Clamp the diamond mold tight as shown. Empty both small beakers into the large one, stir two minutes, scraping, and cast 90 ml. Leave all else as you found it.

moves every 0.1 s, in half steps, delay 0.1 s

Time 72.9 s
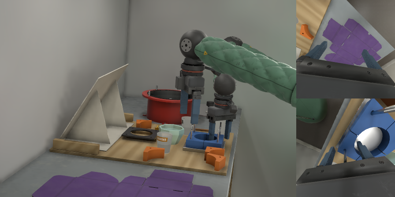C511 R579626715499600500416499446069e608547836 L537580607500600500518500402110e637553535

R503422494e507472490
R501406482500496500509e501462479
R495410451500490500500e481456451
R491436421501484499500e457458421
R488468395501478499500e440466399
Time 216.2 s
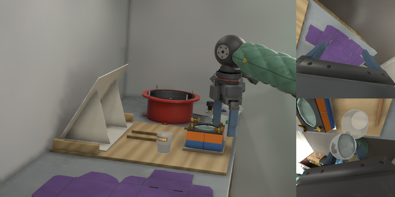C511 R596603742503590457508543590052e682584851 L558580580500600500518500402110e659553508

R501496493488510475500
R500498494488510475500
R500496494488510475500
R500496494488512477500
R499496496488512477500
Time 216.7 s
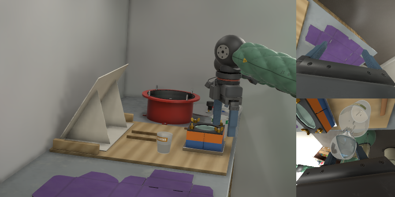C511 R596603741518583447527548584052e680584851 L558580580500600500518500402110e659553508

R499496496486510478500
R496494496484510476500
R496490496483512475500
R496486496483514472500
R494482497480514472500
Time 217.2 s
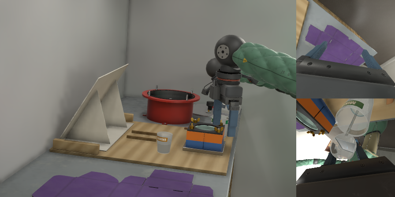C511 R594602740529569434546551573052e679585850 L558580580500600500518500402110e659553508

R493482499479514471500
R492482500477514472500
R492482500477514475500
R492484500476514473500
R493484501476514473500
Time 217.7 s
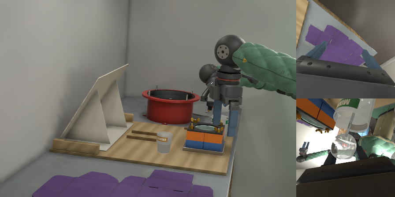C511 R592599740534547418567549556052e680586851 L558580580500600500518500402110e659553508

R492486503474514475500
R490486504474514475500
R490486504474514475500
R490488504477514478500
R493490504480512483500
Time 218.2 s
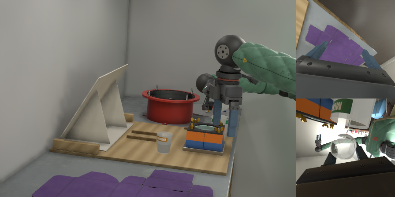C511 R589596741531519407583542536052e683590852 L558580580500600500518500402110e659553508

R496490504486508489500
R499492501493504493500
hold
hold
hold
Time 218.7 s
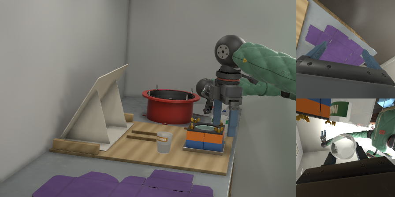C511 R588595742527509404588538529052e685591853 L558580580500600500518500402110e659553507

hold
hold
hold
hold
hold
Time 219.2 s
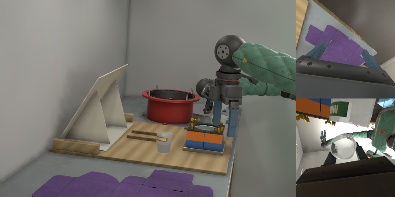C511 R588595742527509404588539529052e685591853 L558580580500600500518500402110e659553508

hold
hold
hold
hold
hold
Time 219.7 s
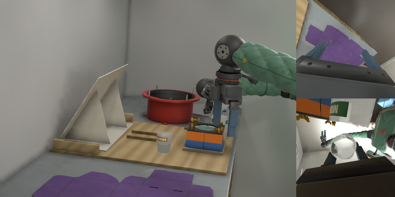C511 R588595742527509404588539529052e685591853 L558580580500600500518500402110e659553508

hold
hold
hold
hold
hold
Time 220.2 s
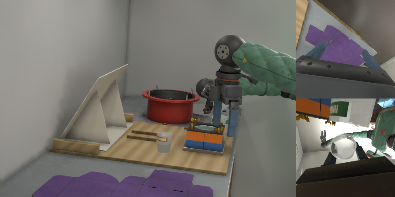C511 R588595742527509404588539529052e685591853 L558580580500600500518500402110e659553508

hold
hold
hold
hold
hold
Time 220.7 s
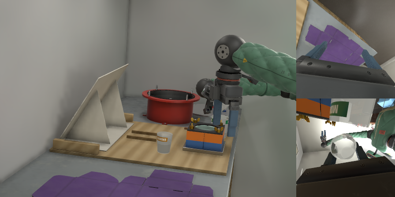C511 R588595742527509404588539529052e685591853 L558580580500600500518500402110e659553508

hold
hold
hold
hold
hold
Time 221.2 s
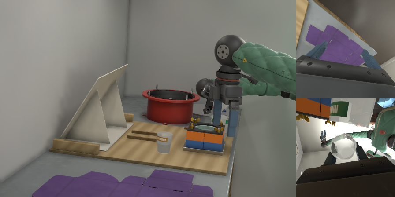C511 R588595742527509404588539529052e685591853 L558580580500600500518500402110e659553508

hold
hold
hold
hold
hold
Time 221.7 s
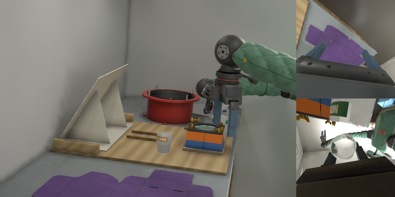C511 R588595742527509404588539529052e685591853 L558580580500600500518500402110e659553508

R507500496506496506500
R513504493511492511500
R515506490521486521500
R518508490530482529500
R521514490539478538500e467472488
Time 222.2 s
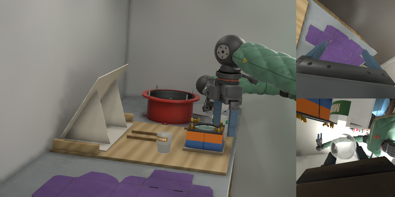C511 R589597741532523408581544539052e684590852 L558580580500600500518500402110e659553508

R523518491541478543500e470472488
R523518494543476551500e474472489 L504496499
R520520500542476552500
R518516501540474553500
R517514503537474553500
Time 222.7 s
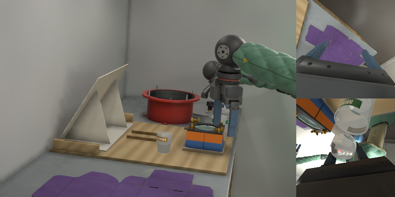C511 R594602740530566431549551570052e680585851 L559580580500600500518500402110e659553508

R513506504533474555500
R510498507530474558500
R506490508527476558500
R502488510525478555500
R493488510517476554500
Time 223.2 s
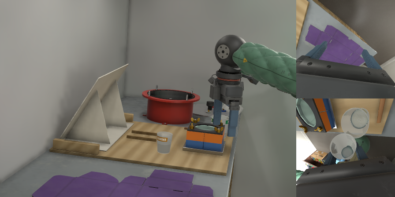C511 R596603742503590457507543590052e681584851 L559580580500600500518500402110e659553508

R479488510513472552500
R455490509506468551500
R432492506500462548500
R417496505496460544500
R411498505495456542500
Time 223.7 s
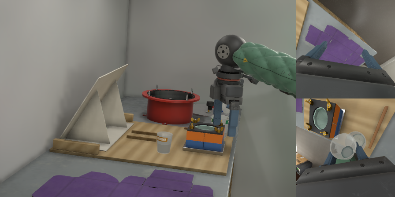C511 R585601744474588460464530588052e685587852 L559580580500600500518500402110e659553508

R411498505493456541500
R410498504493456541500
R412502504493458541500e476486490
R415508504495460540500
R426522504493464535500
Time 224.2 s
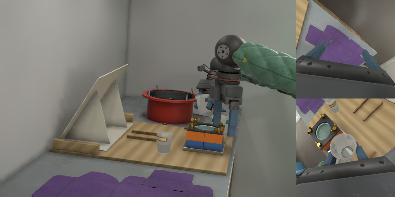C511 R562602746463574443425513565052e682586851 L559580580500600500518500402110e659553508

R442544502495470528500
R465562502496482518500
R483572500499490510500
R496574499
R501568499
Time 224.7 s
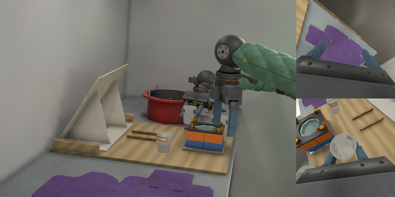C511 R550617747463565434413500549052e678586850 L559580580500600500518500402110e659553507

R503550497
R503530497
R501510499
R503500500
hold
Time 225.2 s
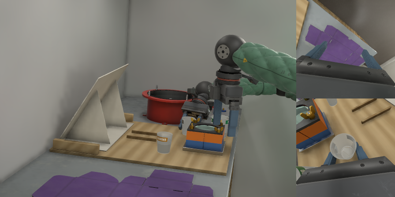C511 R550627746463565434413500549052e678588850 L559580580500600500518500402110e659553507

hold
R503496497501500501525
hold
R501496499500500500500
hold
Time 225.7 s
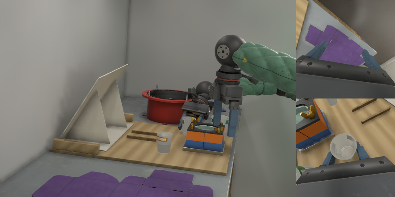C511 R550627746462565434413499549068e678588850 L559580580500600500518500402110e659553507

hold
hold
R504494499
R504478499
R503456497
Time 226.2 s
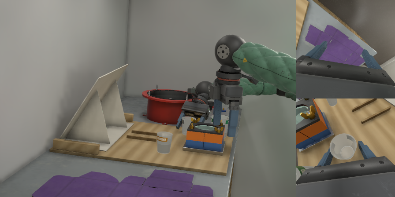C511 R550626747463565434413500549077e678588850 L559580580500600500518500402110e659553507

R500428494500502500500
R496410487500508500500e479478490
R487408470500524500500e473466488
R477418455501538501500e457464481
R471444444501548501500e450458476
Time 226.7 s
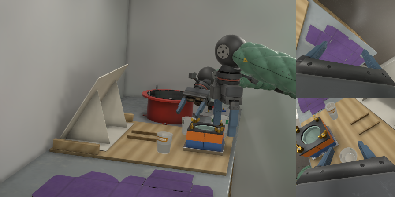C511 R548608743456565438419500558077e676585849 L559580580500600500518500402110e659553507

R467468437500554500500e437456469
R470486437500556500500e432452464
R470494437500558500500e416460454
R470498437499558501500e406466444
R467500431499562501500
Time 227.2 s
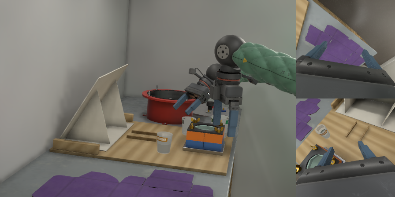C511 R539602727432565466455499589077e662574842 L559580580501600500518500402110e659553508

R467500428500566503500
R467496425500570503500
R470498425501570501500e369444374
R471498427500570500500e373444358
R472500428500570500500e380452348
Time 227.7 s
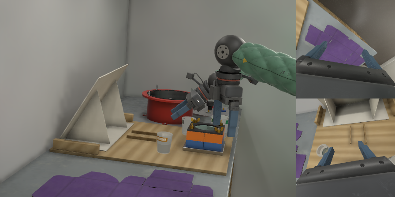C511 R530603709424564509512500599077e634562820 L558580580501600500518500402110e659552507

R477502432500566500500e392468347
R480502435501560501500e410470352
R484502442501552501500e428472365
R488506452500544500500e442486382
R490514459500538500500
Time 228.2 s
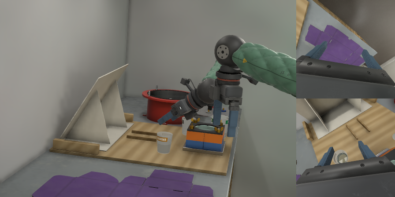C511 R524605693439564547561500580077e610551785 L558580580501600500518500402110e659552508

R491524466501532499500
R494530477500522500500
R497528489500512500500
R501516499
hold
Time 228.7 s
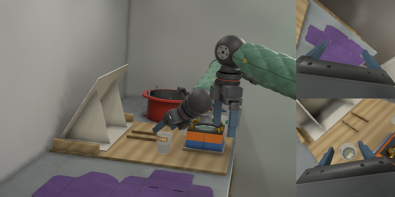C511 R522612686450564559576499565077e602553768 L559580579500600500518500402110e659552508

hold
hold
hold
hold
R501500504
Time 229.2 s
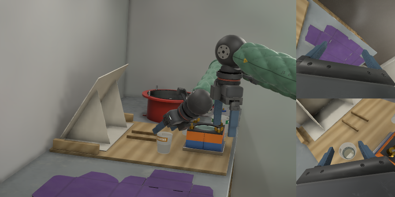C511 R522612686450564558576499565077e602554768 L559580579500600500518500402110e659552507

R500498506
R501498504
hold
hold
R501500501
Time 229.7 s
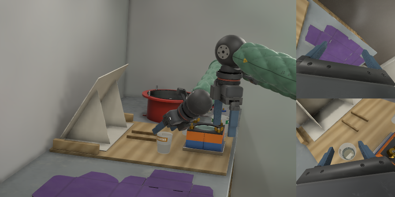C511 R522612686450564558576499565077e602554768 L559580579500600500518500402110e659552507

R501514501
R501530501
R501548501499500501500
R501556501
R503550503e487530487
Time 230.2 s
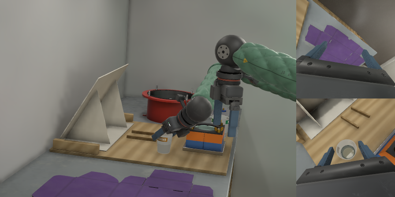C511 R522620686450564558576500565077e601557768 L559580579500600500518500402110e659552507

R503536503499500501471
R501518501
R501508501
hold
hold
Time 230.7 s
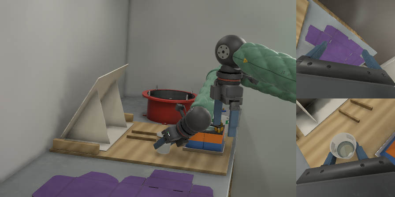C511 R522627687449564558576501565052e600561768 L559580579500600500518500402110e659552507

hold
hold
R504478501
R504454501
R501426501
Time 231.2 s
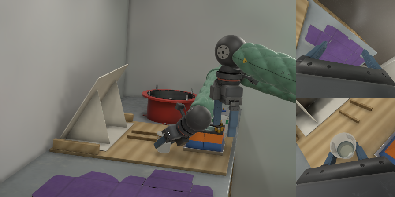C511 R522624687450564558576501565052e600560768 L558580579501600500518500402110e659552507

R503412503e507462490
R509406506499502499500e517432486
R519408513496504499500e521434496
R538422529490510496500e526456522
R558442549483514492500e536458544
